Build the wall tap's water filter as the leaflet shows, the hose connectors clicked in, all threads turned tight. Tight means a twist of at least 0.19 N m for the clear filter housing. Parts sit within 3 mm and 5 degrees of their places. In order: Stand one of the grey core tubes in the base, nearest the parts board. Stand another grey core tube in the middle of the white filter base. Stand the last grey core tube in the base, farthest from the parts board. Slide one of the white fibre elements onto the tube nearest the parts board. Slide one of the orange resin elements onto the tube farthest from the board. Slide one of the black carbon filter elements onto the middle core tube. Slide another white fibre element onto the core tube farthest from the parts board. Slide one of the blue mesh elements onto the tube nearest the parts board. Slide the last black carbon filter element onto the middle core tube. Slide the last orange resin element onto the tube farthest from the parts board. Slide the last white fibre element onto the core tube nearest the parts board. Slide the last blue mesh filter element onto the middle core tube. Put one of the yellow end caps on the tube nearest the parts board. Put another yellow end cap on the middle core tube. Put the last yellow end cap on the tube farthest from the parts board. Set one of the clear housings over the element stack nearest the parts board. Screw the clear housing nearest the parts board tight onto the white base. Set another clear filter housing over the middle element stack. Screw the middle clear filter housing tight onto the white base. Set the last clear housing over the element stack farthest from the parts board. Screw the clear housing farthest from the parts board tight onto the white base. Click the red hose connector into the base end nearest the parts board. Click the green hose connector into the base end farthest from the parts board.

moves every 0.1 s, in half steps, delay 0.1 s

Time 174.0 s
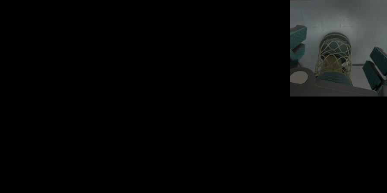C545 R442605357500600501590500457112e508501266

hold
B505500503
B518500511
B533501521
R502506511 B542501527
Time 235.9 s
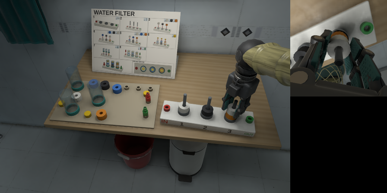C545 R572654389500600501562501421038e582551277

hold
R498502501500500500520
hold
hold
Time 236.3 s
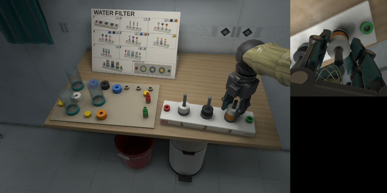C545 R572655389500600501562501421059e582551278

hold
R497482499
R498458501500502500500
R491434504500504500500e491478489
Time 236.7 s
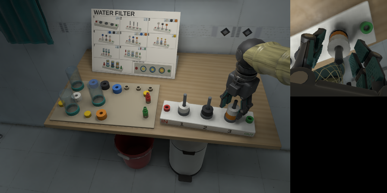C545 R572651389500600501561501421058e582549277

R475418509500504500500e486472490
R453420519500506500500e476464506
R427436531500510500500e464460528
R409464540500510500500e458464546
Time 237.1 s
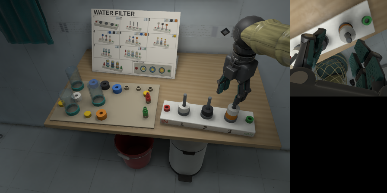C545 R562635393500600502557501418058e576541278

R401492543500510500500e457472559
R399510542500510500500e456480564
R399518542500510500500e453484567
R397518543500510500500e451486568
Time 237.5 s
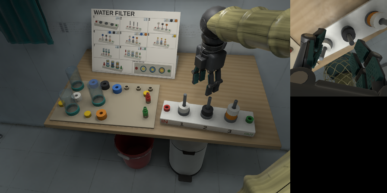C545 R540636402501600501550500414058e566536292

R400516544500510500500e450488566
R399518542501510502500e448492567
R399516542501510502500e444494565
R400518541501510502500e442496564
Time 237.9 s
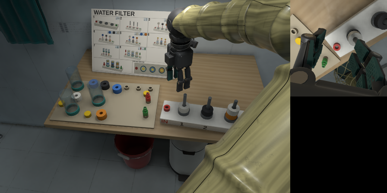C545 R517640412501600501543500410058e554534307

R399518542501510502500e437498565
R400516544500510500500e435500566
R400516544500510500500e436504563
R399518542501510502500e432506561
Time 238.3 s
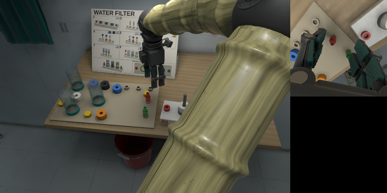C545 R495644421501600500536500407058e539534321

R400518541501510502500e432508556
R400518541501510502500e429512556
R401522543500510500500e427516557
R406532539502508499500e431524555
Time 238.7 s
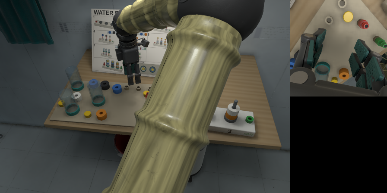C545 R472648430500600500529500404058e522536335

R414544537503508501500e436528551
R435552525501508502500e448532545
R463554517501506502500e469530532
R484544508e484522520
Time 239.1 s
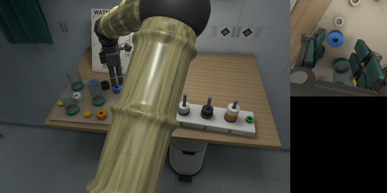C545 R458659436500600500523500403058e511543344

R497520502e495508508
Re501502502
hold
hold
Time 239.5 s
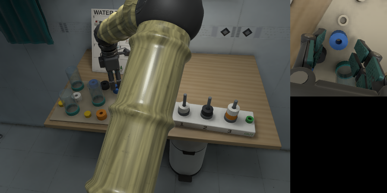C545 R457662437500600501523501403058e510544345

R500516500500502500500
R499530498
R497536499
R498532501e500518512
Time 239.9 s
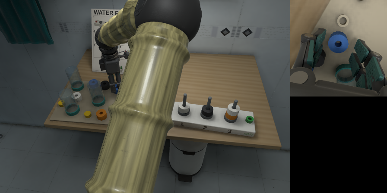C545 R457667437500600501522501403058e509546347

R500524500e504516509
R502514499
R500506500
hold
